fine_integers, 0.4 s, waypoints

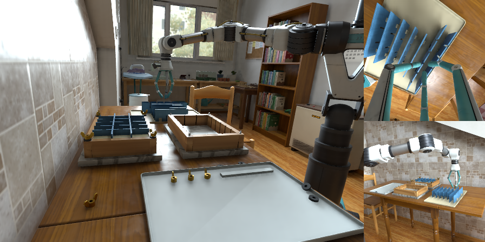R 124 -862 107, 0 0 -100, -71 -71 0, 24, tips 0 -18 200, 16 9 200, -16 9 200. Base. Camera 1143 -177 288, -85 -47 -26, -49 87 5
12405,-86166,10683,-28980,12002,0,2400,0,-1840,19967,1595,900,19973,-1599,930,19963,0,0,0

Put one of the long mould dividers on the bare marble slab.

12315,-85918,6174,-29036,12022,-73,2427,0,-1860,19972,1628,917,19963,-1632,938,19972,2,-7,0
